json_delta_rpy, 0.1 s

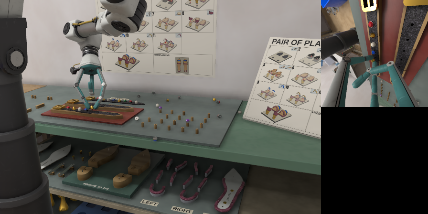R 401 48 45, -54 -31 -78, 78 -54 -33, 33, tips 0 -11 199, -38 -22 123, -11 7 200. Base. Camera -457 -574 361, 88 37 -30, 38 -93 -3

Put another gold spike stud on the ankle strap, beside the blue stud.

{"arm": {"position": {"x": 0.4, "y": -0.4, "z": -2.0}, "grip": 0.11}}
